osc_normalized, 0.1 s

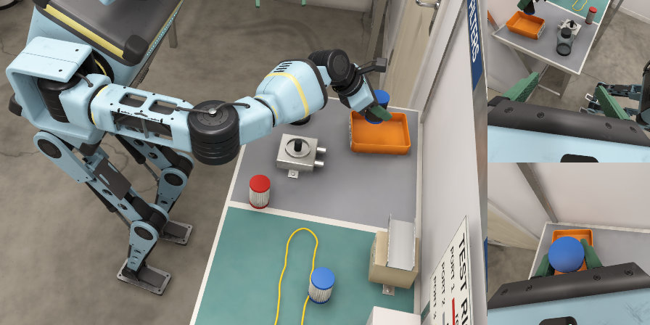R 696 53 110, 65 31 -70, 44 -90 2, 44. L 374 287 179, 28 -71 -65, -94 -35 -1, 110. Camera 673 -922 1028, -20 60 -77, 95 32 0

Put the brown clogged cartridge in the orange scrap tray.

[0.008, 0.005, -0.029, 0.003, -0.002, 0.014, 0.28, 0.000, 0.000, 0.000, 0.000, 0.000, 0.000, -1.00]
